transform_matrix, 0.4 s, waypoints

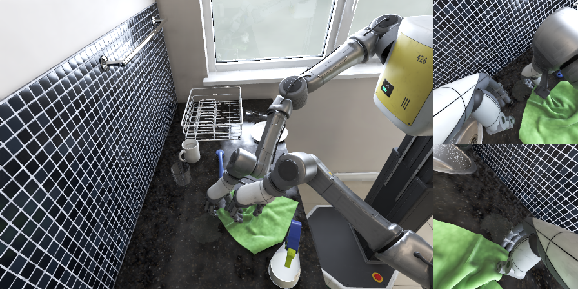R 716 191 877, -3 -1 -100, 91 41 -3, 30, tips 15 27 134, 25 74 135, 7 74 135, -11 74 131. L 620 296 1027, 0 1 -100, -100 0 0, 30, tips 15 -28 134, 25 -73 135, 6 -74 135, -11 -74 131. Camera 650 690 1633, 9 -76 -64, -100 -5 -8
right matrix: -0.415 0.909 -0.033 0.716 0.910 0.415 -0.011 0.191 0.003 -0.035 -0.999 0.877; gripper: 0.030; thumb: 0.015 0.027 0.134; index: 0.025 0.074 0.135; middle: 0.007 0.074 0.135; ring: -0.011 0.074 0.131
left matrix: 0.002 -1.000 0.001 0.620 -1.000 -0.002 0.006 0.296 -0.006 -0.001 -1.000 1.027; gripper: 0.030; thumb: 0.015 -0.028 0.134; index: 0.025 -0.073 0.135; middle: 0.006 -0.074 0.135; ring: -0.011 -0.074 0.131

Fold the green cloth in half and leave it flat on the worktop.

right matrix: -0.415 0.909 -0.032 0.717 0.910 0.415 -0.012 0.191 0.003 -0.034 -0.999 0.877; gripper: 0.019; thumb: 0.016 0.034 0.134; index: 0.025 0.068 0.135; middle: 0.007 0.067 0.135; ring: -0.011 0.068 0.131
left matrix: 0.001 -1.000 0.000 0.620 -1.000 -0.001 0.005 0.295 -0.005 0.000 -1.000 1.027; gripper: 0.029; thumb: 0.014 -0.029 0.134
